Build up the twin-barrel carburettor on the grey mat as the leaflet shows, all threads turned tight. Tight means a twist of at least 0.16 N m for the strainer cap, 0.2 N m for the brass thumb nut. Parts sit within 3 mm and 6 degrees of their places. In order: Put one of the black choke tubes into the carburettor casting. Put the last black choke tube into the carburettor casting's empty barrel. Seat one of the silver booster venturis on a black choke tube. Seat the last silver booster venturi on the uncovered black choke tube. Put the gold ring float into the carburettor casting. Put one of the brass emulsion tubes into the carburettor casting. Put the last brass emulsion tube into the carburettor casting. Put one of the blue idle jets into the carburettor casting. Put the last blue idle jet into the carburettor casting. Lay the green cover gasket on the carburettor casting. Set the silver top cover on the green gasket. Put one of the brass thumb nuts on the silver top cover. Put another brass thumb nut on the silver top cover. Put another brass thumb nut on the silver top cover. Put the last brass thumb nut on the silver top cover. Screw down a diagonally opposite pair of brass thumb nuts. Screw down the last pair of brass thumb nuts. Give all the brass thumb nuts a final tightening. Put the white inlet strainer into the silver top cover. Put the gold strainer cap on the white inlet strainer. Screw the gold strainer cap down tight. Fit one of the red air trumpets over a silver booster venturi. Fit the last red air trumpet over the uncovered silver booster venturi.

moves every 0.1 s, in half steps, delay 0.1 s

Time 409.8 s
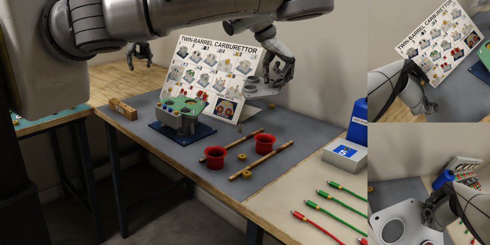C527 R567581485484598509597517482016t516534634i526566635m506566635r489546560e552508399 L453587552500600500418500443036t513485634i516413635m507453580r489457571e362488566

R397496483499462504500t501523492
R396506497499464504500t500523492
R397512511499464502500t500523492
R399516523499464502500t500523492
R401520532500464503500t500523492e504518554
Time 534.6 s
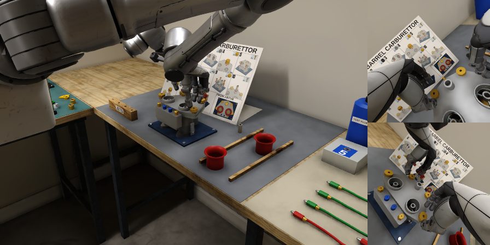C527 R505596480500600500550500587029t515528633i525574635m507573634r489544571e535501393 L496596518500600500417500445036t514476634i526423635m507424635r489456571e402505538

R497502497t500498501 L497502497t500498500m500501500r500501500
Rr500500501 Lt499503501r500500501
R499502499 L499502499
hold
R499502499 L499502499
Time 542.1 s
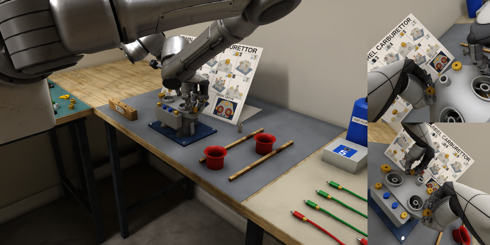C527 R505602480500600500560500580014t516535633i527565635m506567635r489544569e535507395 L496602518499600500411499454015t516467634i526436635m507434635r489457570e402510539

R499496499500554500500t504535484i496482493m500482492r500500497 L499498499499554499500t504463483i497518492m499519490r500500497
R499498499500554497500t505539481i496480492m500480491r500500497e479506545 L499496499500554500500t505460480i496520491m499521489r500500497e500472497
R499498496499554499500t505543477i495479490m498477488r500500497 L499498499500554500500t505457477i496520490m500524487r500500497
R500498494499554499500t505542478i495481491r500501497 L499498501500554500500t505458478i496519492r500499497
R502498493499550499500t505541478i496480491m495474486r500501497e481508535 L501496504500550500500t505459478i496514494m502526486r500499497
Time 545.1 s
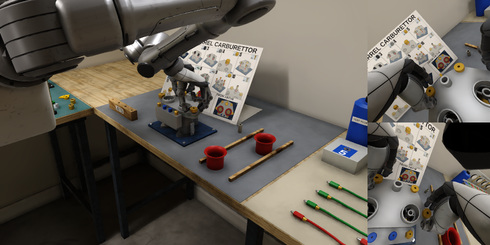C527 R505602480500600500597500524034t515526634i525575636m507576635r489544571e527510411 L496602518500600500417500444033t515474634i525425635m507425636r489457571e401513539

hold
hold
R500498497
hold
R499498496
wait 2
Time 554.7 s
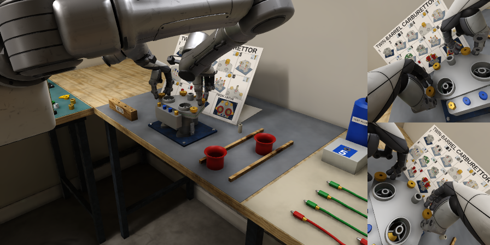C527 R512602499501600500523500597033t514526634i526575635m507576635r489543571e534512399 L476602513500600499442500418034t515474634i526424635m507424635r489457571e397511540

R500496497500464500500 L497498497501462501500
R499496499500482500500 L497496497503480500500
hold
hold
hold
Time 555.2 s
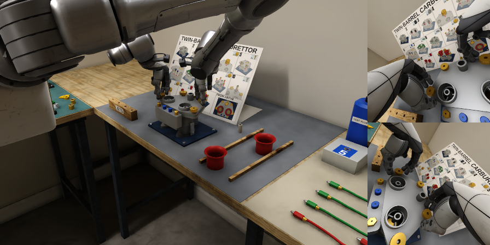C527 R513602499500600500494500600033t515526634i526575635m507575635r489543571e532505400 L476602513500600500469500405033t515474634i526425635m507424635r489457571e404512538

hold
hold
hold
R496498498
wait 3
Rt500503500i500497500m500496500 L500498497t500498500i500503500m500503500
R500500497t501504500i500496500m500495500 L500500497t501496500i500504500m500505500
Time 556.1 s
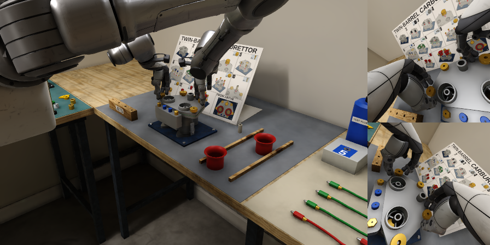C527 R512602499500600500494500600033t515526634i526575635m507575635r489543571e532505400 L476602513500600500469500405033t515474634i526425635m507425635r489457571e405512538

Rt501504500i500496500m500495500 Li500504500m500505500
Rt501504500i500496500m500495500 L499498499499500501500t500497500i500504500m500505500
Ri500496500m500495500 Lt500497500i500504500m500505500
Rt501503500i500496500m500495500 Li500504500m500505500
Rt500498500i500496500m500499500 Lt500497500i500505500m500500499
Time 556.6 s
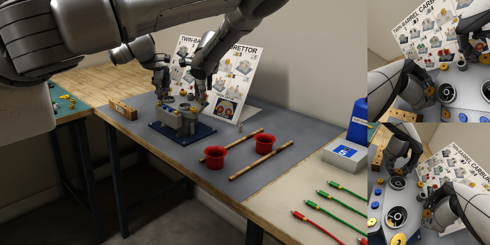C527 R513602499500600500494500600021t515531634i526568635m507568636r489543571e532505400 L476602513500600500469500405021t515469634i526432635m507431636r489457571e405512538

R497498497500504500500i500496500m500500499 L499498499500504500500t500497500i500505500m500499499
R497498497500522500500t500499500i499495500 L500498497500522500500t499500500i500501500m500502499
R499498496500540500500t501510498i499497499m500494498 L499500496501542499500t501483495i498508497m499511497r500499499
R500498497500550500500t503528491i497489495m499486494r500501498 L497498497501552499500t503470488i497514494m499517494r500500497e462490512
R499498496500554500500t505541482i496481491m499478490r500500497 L497498497500554500500t504464484i497517493m499519492r500500497
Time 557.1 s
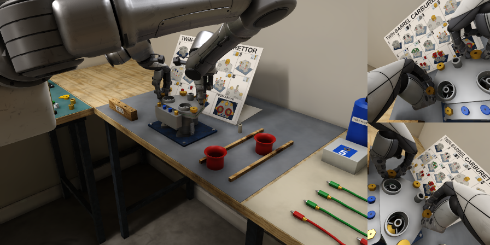C527 R512602499500600500514500599017t516532634i526565635m507567635r489543571e534510399 L477602513500600500449500414016t516467634i525435635m506433635r489457570e401512539

R499498499501554499500t505540481i496480491m499478489r500500497e495522515 L499498499500552500500t505461481i497519492m499520490r500500497
R500498497501554499500t505539481m498476488r500500497 L499498499499554499500t505458479i497521491m499521489r500500497
R502498496500554500500t505540479i497481491m497474486r500500497 L500498497499554499500t505459479r500500497
R502498496500550500500t505540479i497482492r500500497 L499496499500550500500t505460479r500500497
R503498494499532499500t505540479i497483492r500501497 L500496500500532500500t504461479m503520489r500499497e479492504
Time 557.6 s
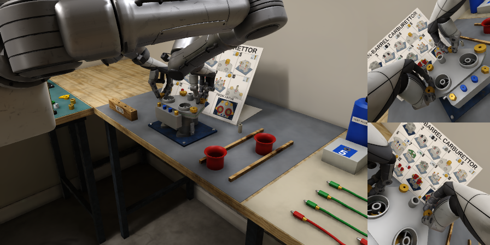C527 R511602499499600501560500580011t516537633i524560633m509569636r489543566e532516402 L476602513500600500414500448011t516463633i527437635m502435634r489457565e389510542

Rt504536481i498488495m499471484r500501497 Lt504462480m504521489r500499497
Rt503535481r500501497 Lt503463480i495522490
Rt504534481i499492496m500474487r500501498 Lt503463480r500499498
Rt503528487i499492497m500478491 L503496500500502500500t502471487i495516493m506517490
Rt501511496i499495498m498493497r500500501 L506496494t500489497i495507498m501499501r500500501
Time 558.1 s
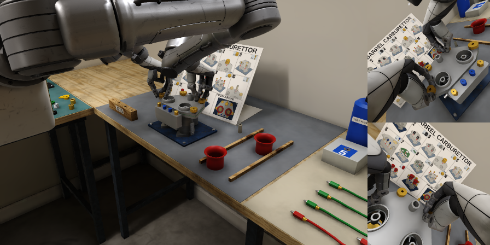C527 R511601500500600501567499574002t518543631i523554631m511568636r489545561e531517405 L475602514500600500411500455007t516463633i532435635m502445631r489455561e386509543

Rt500498500i499499499m495501500 Lt500501500i496501500m497492503
Ri500500499m498501499r500499501 Li497503499m495492503
Rt499497500m499500499 Lt500500499i498502499m497493502
Rt499497501i500501500m499500500 Lt500499499i499501499m498497500
Rt499495501i500503500m499502499 Lt500501500i499497500m500495501r500501502
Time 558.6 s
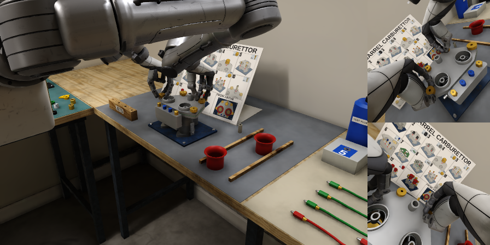C527 R511601500500600501567500574006t517542630i523554631m506572637r489544563e531517405 L476602513500600500410500457016t516467633i528433635m500436634r489455562e386509542

Rt498489502i500512502m499505499r500500503 Lt499505501i499493500m502491501r500501504
R512508489499498499500t497484503i501520504m500506498r500499505 Lt499507501i499490500m503491501r500501506
R513506490499484499500t498487503i501525505m501503499r500499506e504496490 Lt499506501i499494500m504494500r500500505
R514504492499464499500t499495502i501528506m502499500r500500505e510492479 L503496497t500503500i499498500m503498500r500500504
R514506495499446499500i501529506e512488475 Lm503499500
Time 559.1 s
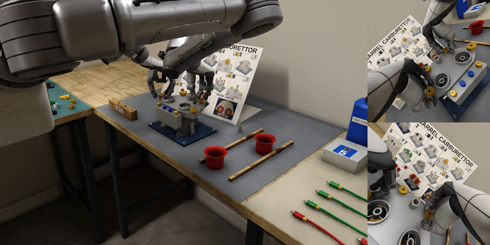C527 R512601499500600500561499580033t514525634i525571634m506578635r489543568e532516404 L476602513500600500410500457033t515474634i526424635m503425635r489457569e386509542

R501500499500434500500i501503501r500500502 L500498497m503499500r500500502
R496498498500430500500i501492500m500499500
R494494497501432501500i500489499
R497496497501444501500
R501496499501462501500
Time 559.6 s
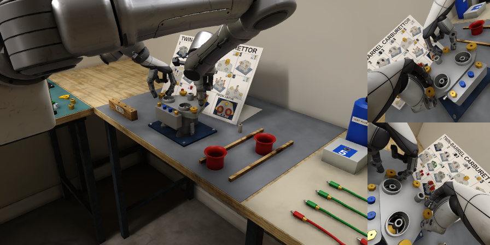C527 R512602499500600500511500599035t514526634i526578636m507576635r489543571e534511398 L476602513500600500410500457033t515474634i525424635m507424635r489457571e386508543

R500498497501480501500
R500498497500494500500
hold
hold
Rt500502500i500499500m500498500 L497476500t500502500i500499500m500498500
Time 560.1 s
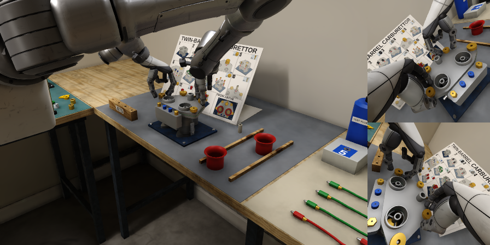C527 R513602499500600500493500600033t514526634i525575635m507576635r489543571e533506400 L476602513500600500410500457033t515474634i525424635m507424635r489457571e386508543

Rt501505500i500496500m500495500 L493454507500498500500
Rt501505500i500496500m500495500 L480448531500494500500e466456496
Rt501505500i500496500m500495500 L465454553500492500500e443458499
Rt501505500i500496500m500495500 L453462573500492500500e434466497
Rt501505500i500496500m500495500 L449472582500490500500
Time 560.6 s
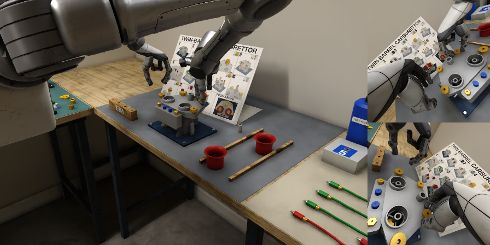C527 R513602499500600500493500600023t515531635i525571635m507569635r489543571e533506400 L471591522500600500412500453037t514476634i525423635m507423635r489457571e378500542

Rt500500499i500495500m500499500 L449478585500490500500
R497500497500504500500t500500499i500495500 L447482584501490501500
R497500497500522500500i500495500e504520499 L447484584501490501500e444484490
R499498496500542500500t501510498i500497499m500495498 L450488578500492500500e452486490
R502498496500552500500t503528491i498490496m499486494r500501498 L462496559500494500500
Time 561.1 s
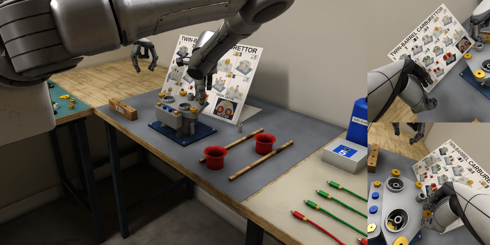C527 R512602499500600500505500600020t515531634i526565636m507568636r489543571e533508399 L457586545500600500416500445037t514476634i525423635m507422635r489457571e358495541

R502498496500554500500t505542481i497482492m499478490r500500497 L475502538501494501500
R500498497500552500500t506544477i496479490m498476487r500500497 L488504517
R503498497501552499500t505541480i496481492m498476488r500500497
R502498496501554499500t504533485i497486494m495479490r500500497e488516528 L500498497
R503498494500550500500t504533485i498488495r500500497
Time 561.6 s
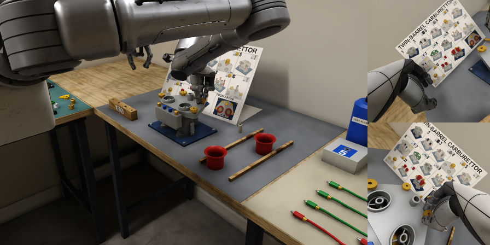C527 R512602499500600500552500586013t516535634i525561634m507568636r489544567e533516400 L452587553500600500418499442037t514476634i525423635m507422635r489457571e352494540

R506498492499532499500t504537482i498486494m500476488r500501497
Rt505539480i497487494m497473486r500501497
Rt505541479i497486494m495471485r500501497
Rt505541479
Rt505540479r500501498
